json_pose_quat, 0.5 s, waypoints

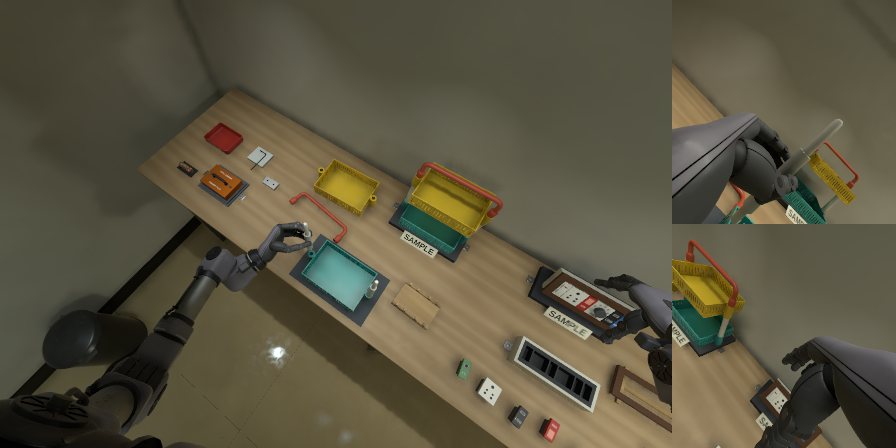R 482 -484 324, 0 0 -100, 100 0 0, 96, tips 15 -12 123, 26 105 124, 5 106 125, -16 106 122, -40 102 103. L 457 195 196, 33 -94 -3, -94 -32 -14, 14, tips 15 -32 125, 22 -61 125, 5 -59 125, -12 -58 122, -30 -57 109. Base. Head 20 66. Camera 216 20 936, 38 14 -91, 34 -94 0
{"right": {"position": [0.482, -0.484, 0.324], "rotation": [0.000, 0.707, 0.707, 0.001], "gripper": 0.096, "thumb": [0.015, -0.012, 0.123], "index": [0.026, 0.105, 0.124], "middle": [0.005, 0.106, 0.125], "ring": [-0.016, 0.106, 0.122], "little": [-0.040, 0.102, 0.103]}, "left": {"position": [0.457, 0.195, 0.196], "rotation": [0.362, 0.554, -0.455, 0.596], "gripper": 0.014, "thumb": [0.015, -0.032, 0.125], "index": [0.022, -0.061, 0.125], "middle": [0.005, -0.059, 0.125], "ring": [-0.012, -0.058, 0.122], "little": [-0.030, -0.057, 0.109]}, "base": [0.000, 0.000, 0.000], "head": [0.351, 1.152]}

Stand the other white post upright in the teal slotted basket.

{"right": {"position": [0.481, -0.484, 0.324], "rotation": [0.000, 0.707, 0.707, 0.000]}, "left": {"position": [0.456, 0.195, 0.168], "rotation": [0.363, 0.553, -0.454, 0.597], "gripper": 0.000, "thumb": [0.015, -0.042, 0.122], "index": [0.021, -0.056, 0.124], "middle": [0.005, -0.056, 0.124], "ring": [-0.012, -0.056, 0.121], "little": [-0.030, -0.056, 0.109]}}
